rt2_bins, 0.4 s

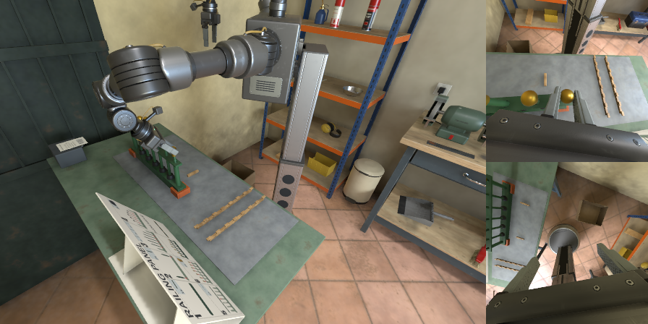R 361 -138 506, 0 0 -100, 0 -100 0, 110. L 341 376 222, -48 -45 -75, -68 73 0, 23. Base. Camera -37 1026 710, 14 -79 -60, -98 -21 6

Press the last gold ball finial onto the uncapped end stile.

0 128 128 128 128 128 128 0 128 128 120 128 128 128 252 128 128 128
